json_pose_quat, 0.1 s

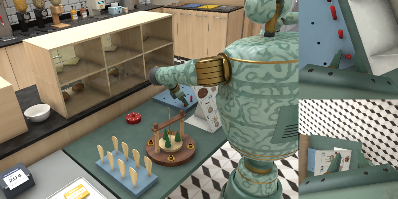R 452 -318 347, 39 -10 -92, -61 -78 -17, 46. L 553 133 53, 2 -50 -87, -100 -3 -1, 38. Base. Camera -751 676 853, 85 -21 -48, -27 -96 -7
{"right": {"position": [0.452, -0.318, 0.347], "rotation": [0.017, -0.920, 0.333, -0.205], "gripper": 0.046}, "left": {"position": [0.553, 0.133, 0.053], "rotation": [0.178, 0.692, -0.674, 0.187], "gripper": 0.038}, "base": [0.000, 0.000, 0.000]}

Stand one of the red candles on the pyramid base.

{"left": {"position": [0.552, 0.133, 0.053], "gripper": 0.000}}
